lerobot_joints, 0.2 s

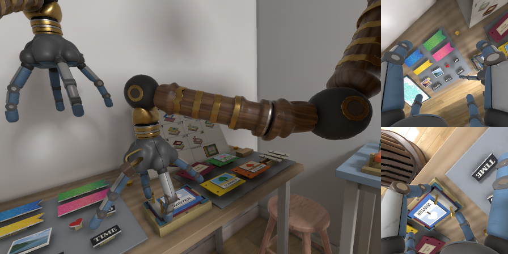R joints -82 33 36 80 -20 -106 46, 430 320 850, 0 0 -100, 100 -3 0, 97, tips 0 -58 179, 144 0 159, 0 58 179, -143 0 160. L joints 69 61 -66 108 66 -116 124, 623 462 1111, 5 -4 -100, 14 -99 4, 195, tips 0 110 179, 110 0 179, 0 -110 179, -110 0 179. Torso joints 438. Base. Camera 32 482 1125, 79 -58 -19, -60 -80 -8
{"right_j1.pos": -81.6, "right_j2.pos": 32.8, "right_j3.pos": 36.4, "right_j4.pos": 79.6, "right_j5.pos": -19.6, "right_j6.pos": -105.8, "right_j7.pos": 46.0, "right_grip.pos": 49, "right_thumb_x.pos": 0.0, "right_thumb_y.pos": -58.3, "right_thumb_z.pos": 178.7, "right_index_x.pos": 144.2, "right_index_y.pos": 0.0, "right_index_z.pos": 159.2, "right_middle_x.pos": 0.0, "right_middle_y.pos": 58.0, "right_middle_z.pos": 178.7, "right_ring_x.pos": -143.0, "right_ring_y.pos": 0.0, "right_ring_z.pos": 159.9, "left_j1.pos": 68.9, "left_j2.pos": 60.6, "left_j3.pos": -66.2, "left_j4.pos": 108.0, "left_j5.pos": 66.3, "left_j6.pos": -115.7, "left_j7.pos": 124.5, "left_grip.pos": 100, "left_thumb_x.pos": 0.0, "left_thumb_y.pos": 109.8, "left_thumb_z.pos": 178.8, "left_index_x.pos": 109.9, "left_index_y.pos": 0.0, "left_index_z.pos": 178.8, "left_middle_x.pos": 0.0, "left_middle_y.pos": -109.9, "left_middle_z.pos": 178.8, "left_ring_x.pos": -109.9, "left_ring_y.pos": 0.0, "left_ring_z.pos": 178.8, "t1.pos": 438.2, "forward.pos": 0.0, "left.pos": 0.0, "turn_left.pos": 0.0}

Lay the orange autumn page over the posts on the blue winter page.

{"right_j1.pos": -80.9, "right_j2.pos": 32.5, "right_j3.pos": 35.2, "right_j4.pos": 79.6, "right_j5.pos": -18.9, "right_j6.pos": -106.0, "right_j7.pos": 46.5, "right_grip.pos": 50, "right_thumb_x.pos": 0.0, "right_thumb_y.pos": -58.6, "right_thumb_z.pos": 178.6, "right_index_x.pos": 145.9, "right_index_y.pos": 0.0, "right_index_z.pos": 158.1, "right_middle_x.pos": 0.0, "right_middle_y.pos": 58.6, "right_middle_z.pos": 178.7, "right_ring_x.pos": -145.5, "right_ring_y.pos": 0.0, "right_ring_z.pos": 157.8, "left_j1.pos": 68.9, "left_j2.pos": 60.6, "left_j3.pos": -66.3, "left_j4.pos": 108.0, "left_j5.pos": 66.3, "left_j6.pos": -115.7, "left_j7.pos": 124.5, "left_grip.pos": 100, "left_thumb_x.pos": 0.0, "left_thumb_y.pos": 109.8, "left_thumb_z.pos": 178.8, "left_index_x.pos": 109.9, "left_index_y.pos": 0.0, "left_index_z.pos": 178.8, "left_middle_x.pos": 0.0, "left_middle_y.pos": -109.9, "left_middle_z.pos": 178.8, "left_ring_x.pos": -109.9, "left_ring_y.pos": 0.0, "left_ring_z.pos": 178.8, "t1.pos": 438.3, "forward.pos": 0.0, "left.pos": -0.1, "turn_left.pos": 0.0}
